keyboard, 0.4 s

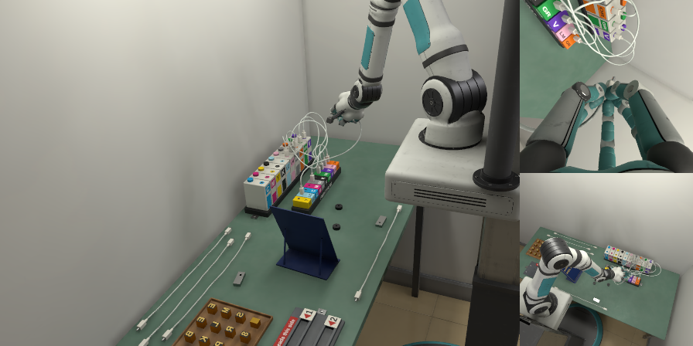R 218 676 1616, -21 61 76, 38 -67 64, 9, tips 0 -12 148, 8 -2 142, 7 11 149, -5 11 144, -10 -6 144. Base. Camera 1775, -5 48 88, 99 10 0

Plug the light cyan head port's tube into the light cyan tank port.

> a31 r2 s13 i4 q12 l10 x9
